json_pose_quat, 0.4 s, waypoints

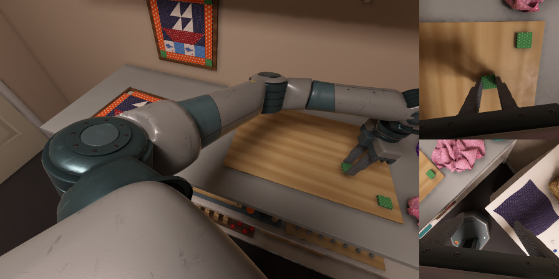R 453 -367 273, 0 0 -100, -32 -95 0, 128. L 686 29 36, 0 0 -100, -78 -62 0, 34. Base. Head 52 50. Camera 103 59 581, 39 51 -77, 79 -61 0
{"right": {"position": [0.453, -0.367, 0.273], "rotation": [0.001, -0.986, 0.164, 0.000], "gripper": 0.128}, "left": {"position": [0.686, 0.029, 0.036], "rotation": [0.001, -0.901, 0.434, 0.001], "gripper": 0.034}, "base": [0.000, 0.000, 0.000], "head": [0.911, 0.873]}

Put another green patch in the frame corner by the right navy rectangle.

{"right": {"position": [0.452, -0.366, 0.274], "rotation": [0.001, -0.986, 0.164, -0.001]}, "left": {"position": [0.623, 0.172, 0.069], "rotation": [-0.001, -0.893, 0.450, 0.004], "gripper": 0.027}, "head": [0.910, 0.873]}
